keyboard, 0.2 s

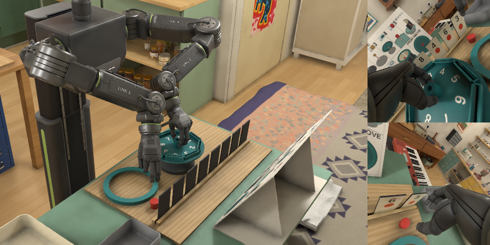R -54 806 1011, 0 100 -1, 7 -1 -100, 39, tips 13 13 105, 20 65 105, 5 65 106, -8 34 56, -18 33 50. L 12 841 1231, 0 100 -3, -67 2 74, 20, tips 12 -23 105, 20 -57 106, 5 -55 105, -9 -36 47, -18 -35 43. Base. Camera 943, 2 53 85, 100 -4 0

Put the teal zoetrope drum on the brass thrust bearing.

R> f30 L> d1 f12 x15 thumb 2 0 -1
